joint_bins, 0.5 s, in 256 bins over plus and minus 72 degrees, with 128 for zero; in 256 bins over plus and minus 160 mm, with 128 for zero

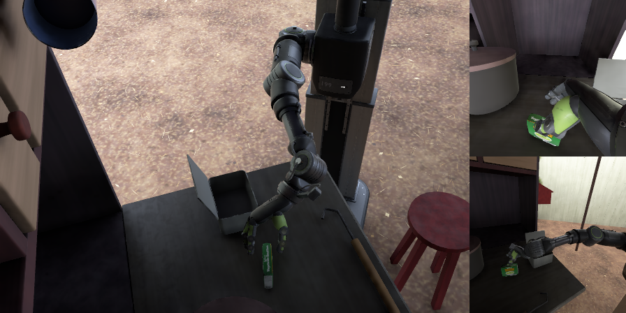R joints 102 -4 56 33 -106 -63 131, 746 -40 1006, 60 21 -77, 34 -94 1, 51, tips 16 16 113, 25 84 113, 6 84 114, -11 85 111, -28 85 96. Torso joints 750. Camera 1245 135 1877, -63 -29 -72, -35 94 -7

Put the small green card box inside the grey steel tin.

126 126 127 125 127 130 130 158 128 128 128 128 128 128 128 128 128 128 128 128 128 128 128 128
